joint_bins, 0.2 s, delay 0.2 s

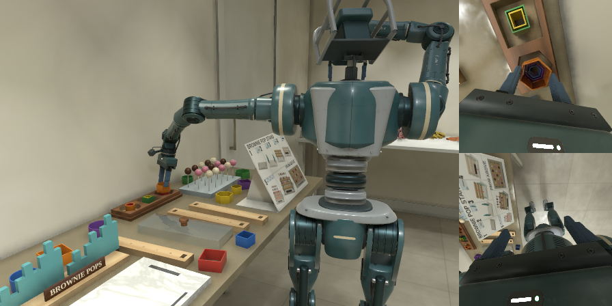R joints 141 15 -90 94 -39 98 -97, 288 2 501, 0 0 -100, 0 -100 0, 110. L joints 78 98 -111 62 -85 64 101, 176 761 72, -16 14 -98, 68 73 0, 56. Torso joints 478. Base. Camera -1171 66 527, 94 27 -21, 27 -96 -2

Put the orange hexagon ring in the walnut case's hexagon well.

128 128 128 128 128 128 128 255 126 126 125 126 131 125 128 121 128 128 128 128
